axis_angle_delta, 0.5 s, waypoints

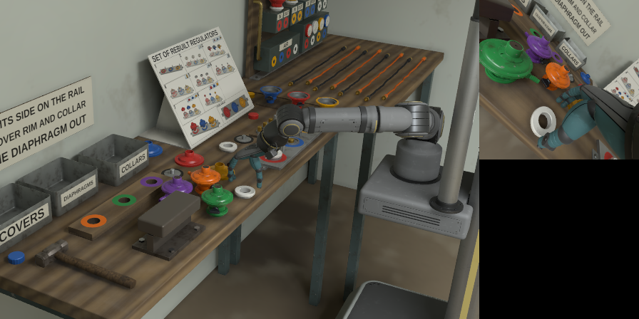R 415 433 43, 0 0 -100, 100 -4 0, 66, tips 12 0 105, 20 79 105, 5 78 105. Base. Camera -238 1887 850, 38 -82 -42, -90 -44 4

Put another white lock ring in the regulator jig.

position: -0.1 0.3 -2.5; gripper: 6.6; thumb: 0.0 0.0 0.0; index: 0.0 0.0 0.0
base: 0.0 0.0 0.0
